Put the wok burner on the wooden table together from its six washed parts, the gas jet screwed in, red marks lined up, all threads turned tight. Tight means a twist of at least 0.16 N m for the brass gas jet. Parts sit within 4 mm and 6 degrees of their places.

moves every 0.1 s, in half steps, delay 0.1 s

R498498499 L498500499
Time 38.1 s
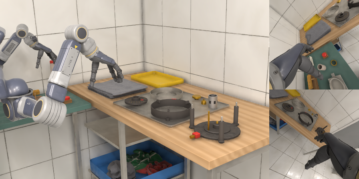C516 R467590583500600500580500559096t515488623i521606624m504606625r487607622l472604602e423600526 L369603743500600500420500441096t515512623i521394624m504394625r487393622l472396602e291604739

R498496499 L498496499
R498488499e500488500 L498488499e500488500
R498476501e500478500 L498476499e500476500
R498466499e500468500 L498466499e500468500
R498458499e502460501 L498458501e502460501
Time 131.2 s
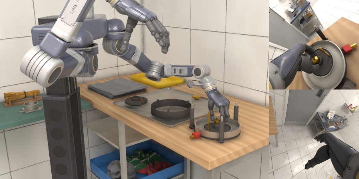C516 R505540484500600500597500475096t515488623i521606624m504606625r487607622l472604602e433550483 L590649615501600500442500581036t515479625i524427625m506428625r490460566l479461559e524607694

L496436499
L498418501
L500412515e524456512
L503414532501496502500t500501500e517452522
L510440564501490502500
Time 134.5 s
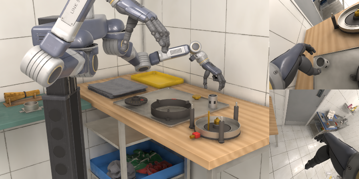C516 R505540484500600500597500475096t515488623i521606624m504606625r487607622l472604602e433550483 L603634696500600500416500554065t515493625i524413625m506413625r490460566l479461559e507599715

L498546499
L498540501502498499500
L498532501
L498518501
Le501496502
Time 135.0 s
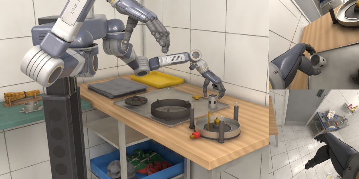C516 R505540484500600500597500475096t515488623i521606624m504606625r487607622l472604602e433550483 L602646695500600500415500553065t515493625i524413625m506413625r490460566l479461559e506605713

L498498501
hold
Lt500497500i500505500m500504500
Lt500489500i500512500m500512500
Lt500489500i500512500m500512500
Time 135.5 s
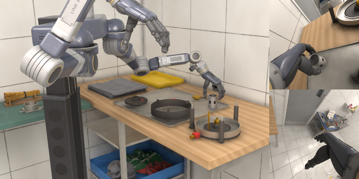C516 R505540484500600500597500475096t515488623i521606624m504606625r487607622l472604602e433550483 L602647695500600500415500553064t515493625i524414625m506414625r490460566l479461559e505604713

Lt500490500i500505500m500505500
Lt500497500i500503500
Lt501489498i499506499m500507498r500500499l500500499
Lt502475494i498514498m499515496r500500497l500500497
Lt503468490i498517496m499518494l501500497
Lt502472493i498515497m500515496r500500497
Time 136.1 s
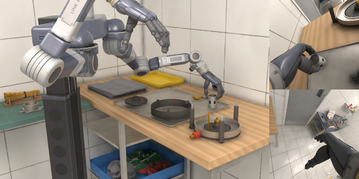C516 R505540484500600500597500475096t515488623i521606624m504606625r487607622l472604602e433550483 L602647695500600500415500553043t515483624i524425625m506424625r490460565l479461558e506604713

Lt502475494i499515497r500500497l501499498
Lt501479495i499513498m500512497l501500498
Lt501483497i499510499m500510498r500500497l500500498
Lt501487498i499507499m500508498r500500497l500500498
L498496501t501491499i499505499m500505499l500500498
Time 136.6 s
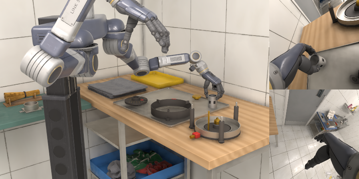C516 R505540484500600500597500475096t515488623i521606624m504606625r487607622l472604602e433550483 L602647695500600500415500553043t515483624i524426626m506425625r490460561l479461555e505604713

L498482501t500493499i499504499m500504499r500499498l500499498
L498464501t500494499i499503499m500503499
L498444501t500493499m500504499r500498499l500499500
L498430499t501489499i499505500m500505499l500499500
L498416499t501484498i499507499m500507498e511462518
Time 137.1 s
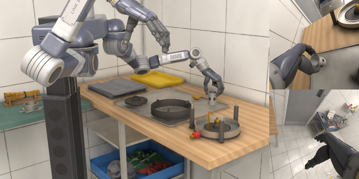C516 R505540484500600500597500475096t515488623i521606624m504606625r487607622l472604602e433550483 L603640695500600500415500553044t515485624i524426625m506425625r490459558l479460552e506602714

L496410495500498500500t501483497i499508499m500508498r499499499l500499499e512456520
L495412481500492500500t501485498e510462514
L492422465498484501500t501487498i499507499m500507498r499499498e509472508
L489446455498480501500t501488498l500500499e505484505
L488472451500480500500t500489499i499506499m500506499e502494501
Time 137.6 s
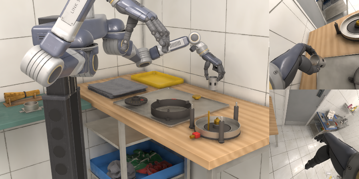C516 R505540485500600500597500475096t515488623i521606624m504606625r487607622l472604602e433550483 L602618691500600500412500548043t515484624i524426626m506425626r490457557l478458552e508592718

L490488459500482500500
L494494471500486500500t500490499i499505499
L496498485m500505499
Lt501491499
Li500504499
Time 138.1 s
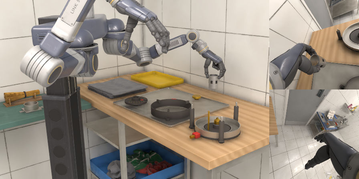C516 R505540484500600500597500475096t515488623i521606624m504606625r487607622l472604602e433550483 L600614682500600500406500535044t514484625i524426626m506425626r489457556l478458551e509592718

Lm500504499r500500501l501500501
L498496499t500492499
L495496483500496500500t500491499
L491498463500494500500t500490498m500505498
L487498441500492500500i499505499r500500499
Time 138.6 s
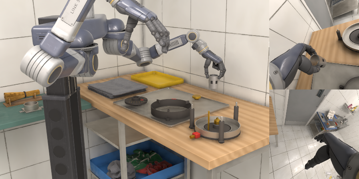C516 R505540484500600500597500475096t515488623i521606624m504606625r487607622l472604602e433550483 L600614680500600500406500534044t514484625i524426625m506425626r490457557l478458552e509592718

L485496425500490500500l500500499e521500488
L483496411500490500500t501487498i499506499m500507498e529494485
L483496405500488500500t502484498i499507499m500508498e537496477
L482498401500486500500t502483498i499508499e545498468
L480498402500486500500e550496463
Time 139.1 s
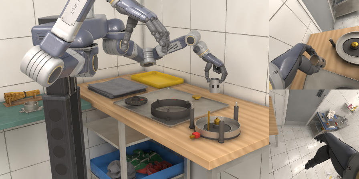C516 R505540484500600500597500475096t515488623i521606624m504606625r487607622l472604602e433550483 L597614659500600500403500525043t514484624i524426625m506425625r490457556l478458551e516592714

L480498402500488500500t501485498e554494456
L482496401500488500500e558488448
L482496401500486500500t501488498i499506499m500507498e558488442
L482496407500486500500t501489499m500506499e556488434
L483498420498488501500e545492439
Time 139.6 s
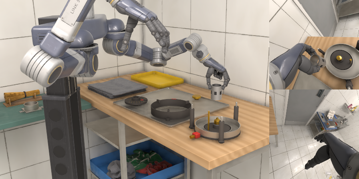C516 R505540484500600500597500475096t515488623i521606624m504606625r487607622l472604602e433550483 L592614632500600500401500513043t515484624i524426626m506425625r490457556l478458551e531590701

L487498433498490499500t500490499i499505499m500505499e536492444
L490498451499494498500
L493496467500496500500
L494498485t500491499
hold
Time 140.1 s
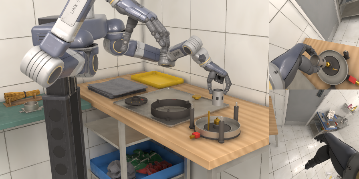C516 R505540484500600500597500475096t515488623i521606624m504606625r487607622l472604602e433550483 L590614615500600500400500504044t515484625i524426625m506425626r490457556l478458551e540588687

hold
hold
hold
hold
hold
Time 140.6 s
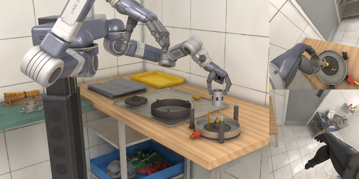C516 R505540484500600500597500475096t515488623i521606624m504606625r487607622l472604602e433550483 L589615614500600500400500504044t515484625i524426625m506425626r490457556l478458551e540588687

L499498504
hold
hold
hold
L499512502
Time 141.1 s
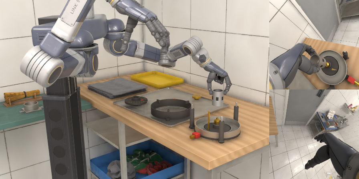C516 R505540484500600500597500475096t515488623i521606624m504606625r487607622l472604602e433550483 L590615614500600500400500504044t515484625i524426625m506425626r490457556l478458551e540589687

L501532502
L501550504
L499560502e485528504
L499564502e485526504
L499560502e484526502
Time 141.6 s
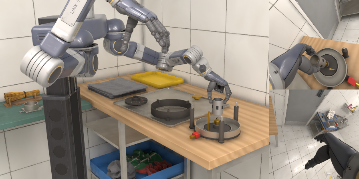C516 R505540484500600500597500475096t515488623i521606624m504606625r487607622l472604602e433550483 L590627614500600500400500504044t515484625i524426625m506425626r490457556l478458551e537594688

L497548503e486524502
L497536503e490518501
L499528502e494512500
L499524502
L499522502
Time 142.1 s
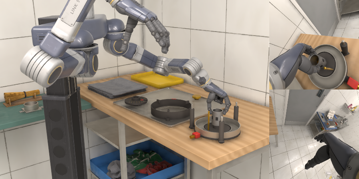C516 R505540484500600500597500475096t515488623i521606624m504606625r487607622l472604602e433550483 L590639615500600500400500504044t514484625i524426625m506425626r490457556l478458551e534600689

L499520502
L498510501
L498500501
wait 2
L499500502t500495500i500502500m500502500
Lt499500500i500501500m500501500
Lt500501500i500498500m500498500
